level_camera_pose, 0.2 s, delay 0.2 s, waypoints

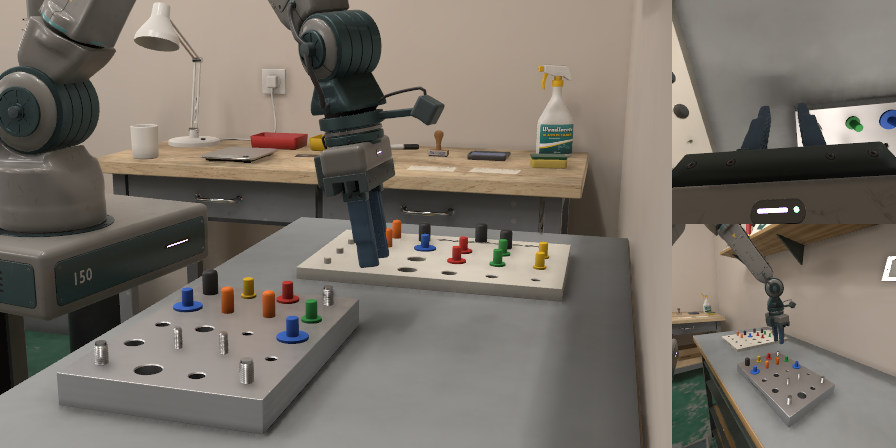R 41 234 918, 17 98 -6, -31 0 -95, 31. Camera 315, 0 22 98, 100 0 0
R510559480517598494469500405031

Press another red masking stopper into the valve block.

R523558501517598495468501405031
